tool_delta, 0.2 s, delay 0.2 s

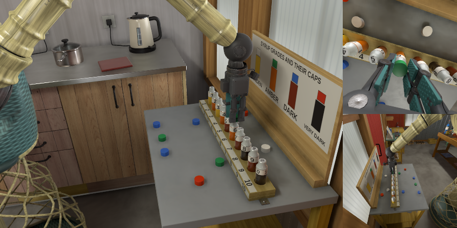R 180 509 888, -1 100 0, 16 0 -99, 26. Base. Camera 1497, -3 49 87, 100 7 0

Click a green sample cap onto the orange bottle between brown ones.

R500500506500500500474 B500500500
